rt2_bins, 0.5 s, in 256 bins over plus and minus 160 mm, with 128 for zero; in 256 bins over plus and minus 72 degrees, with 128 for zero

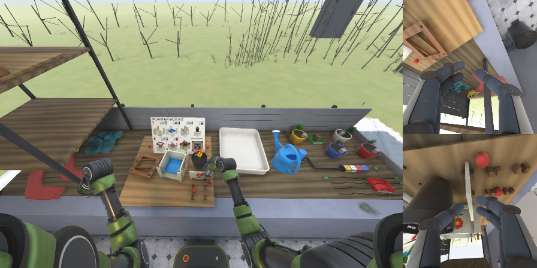R 556 -23 119, 0 50 -87, -100 2 1, 22, tips 0 -20 145, 12 19 147, -12 19 147. L 392 501 254, 31 26 -91, -74 67 -6, 20, tips 0 19 145, 12 -18 147, -12 -18 147. Base. Head 0 46. Camera 114 1 928, 70 0 -72, 0 -100 0

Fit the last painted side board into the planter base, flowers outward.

0 128 128 116 128 127 127 211 128 128 128 128 128 128 128 128 128 128 128 128 128 128 128 215 128 128 128 128 128 128 128 128 128 128 128 128 128 128
